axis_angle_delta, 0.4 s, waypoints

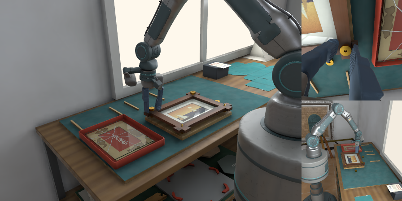R 509 253 71, 1 6 -100, 19 98 6, 32. Base. Camera -416 672 557, 83 -39 -40, -45 -89 -6

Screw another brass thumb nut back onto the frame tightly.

position: -1.2 -0.4 0.0; rotation: 0.00 0.00 1.00 55.0
